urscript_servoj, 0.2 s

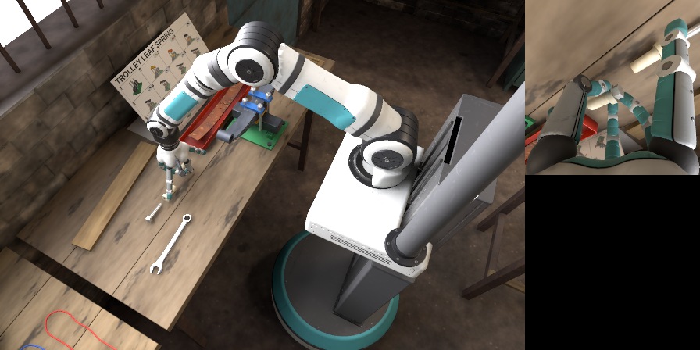R joints -11 55 86 0 38 13, 647 118 903, 0 0 -100, 100 -3 0, 22, tips 0 -18 146, 100 -32 140, 11 17 146, -11 16 146, -100 -33 140. Torso joints 811. Base. Camera 94 580 1923, 24 -47 -85, -89 -45 0
servoj([-0.1958, 0.9658, 1.4998, 0.0058, 0.6710, 0.2205])
rq_move(219)
set_thumb([0.000, -0.018, 0.146])
set_index([0.100, -0.032, 0.140])
set_middle([0.011, 0.017, 0.146])
set_ring([-0.011, 0.016, 0.146])
set_little([-0.100, -0.033, 0.140])
set_torso([0.811])
set_base([0.000, 0.000, 0.0000])

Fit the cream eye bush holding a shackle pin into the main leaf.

servoj([-0.1956, 0.9550, 1.5024, 0.0050, 0.6803, 0.2210])
rq_move(243)
set_thumb([0.000, -0.004, 0.139])
set_middle([0.005, 0.004, 0.139])
set_ring([-0.004, 0.005, 0.140])
